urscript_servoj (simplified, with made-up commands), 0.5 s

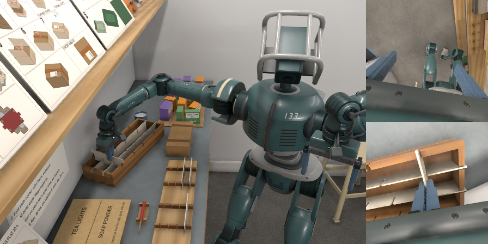R joints 87 94 -92 88 -93 84 -105, 348 -602 93, 1 -6 -100, 99 16 0, 2. L joints -14 134 41 114 137 -89 45, 340 241 343, 0 0 -100, 0 -100 0, 110. Torso joints 333. Base. Camera 1158 356 943, -71 -50 -49, -57 82 -3
right: servoj([1.5115, 1.6342, -1.6034, 1.5356, -1.6253, 1.4605, -1.8260])
right: rq_move(251)
left: servoj([-0.2388, 2.3379, 0.7096, 1.9905, 2.3865, -1.5481, 0.7857])
left: rq_move(0)
set_torso([0.333])
set_base([0.000, 0.000, 0.0000])

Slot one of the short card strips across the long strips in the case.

right: servoj([1.4883, 1.6161, -1.6228, 1.4691, -1.5587, 1.4301, -1.8858])
right: rq_move(255)
set_base([0.000, 0.000, 0.0001])
